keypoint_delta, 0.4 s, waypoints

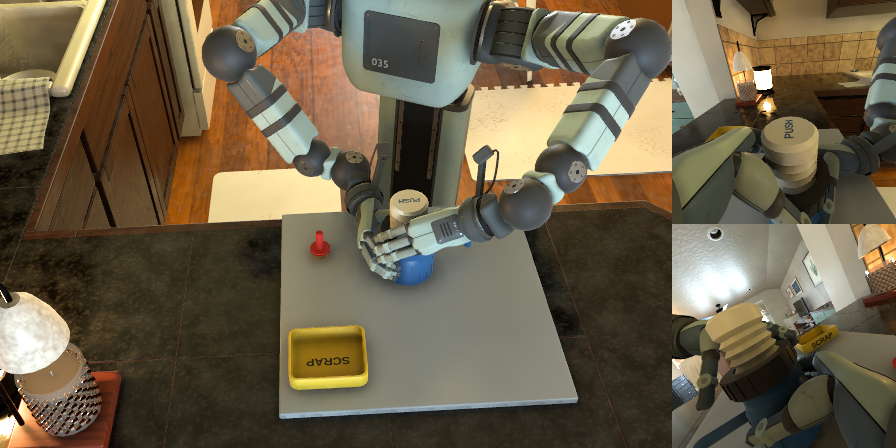R 90 833 800, 81 17 -56, -57 -2 -82, 74, tips 13 -4 105, 17 83 105, 3 82 107, -10 82 104. L 88 786 796, -32 72 62, 89 0 45, 81, tips 6 22 98, 18 -95 102, 3 -98 104, -11 -101 98. Base. Camera 1799, -2 69 72, 100 3 0

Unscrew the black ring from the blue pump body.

R499500499492499488510500514t500527502i498488501m501485499r501494501 L467501491576499481555501558t500501499i500499500m500500500 B500500500
